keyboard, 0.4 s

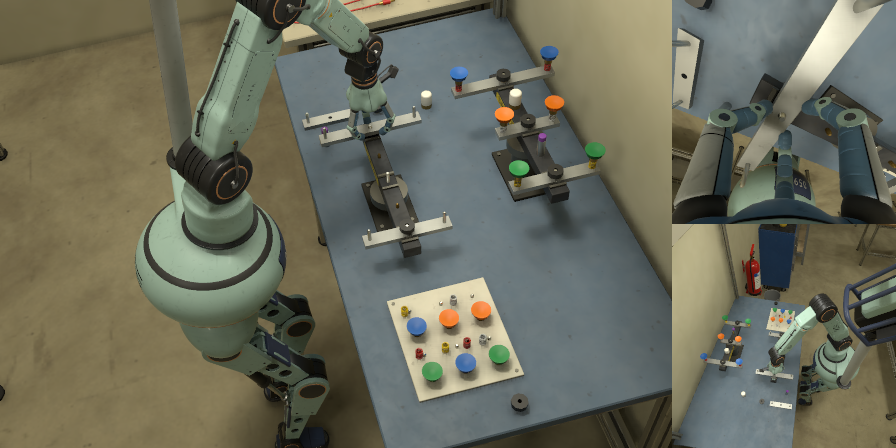R -58 1485 1480, 2 100 1, 24 1 -97, 40, tips 0 -23 148, 25 17 147, -25 16 147. Base. Camera 1597, -7 78 62, 100 9 0

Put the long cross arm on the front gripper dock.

> f6 x14 thumb 0 -24 12 index 10 19 7 middle -8 17 6
